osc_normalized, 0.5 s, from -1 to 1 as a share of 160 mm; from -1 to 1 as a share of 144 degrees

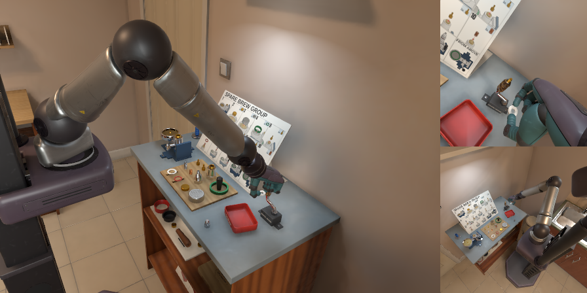R 530 -263 134, 3 1 -100, 100 -4 3, 8, tips 18 30 107, 18 61 108, 6 45 65, -10 41 58, -22 41 53. Base. Camera -29 -757 713, 53 69 -49, 81 -58 6

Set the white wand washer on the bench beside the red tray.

[-0.389, -0.241, -0.597, 0.003, 0.013, -0.111, 1.00, 0.000, 0.000, 0.000, 0.000, 0.000, 0.000, 0.000, 0.000, 0.000, 0.000, 0.000, 0.000, 0.000, 0.000, 0.000, 0.000, 0.000, 0.000]
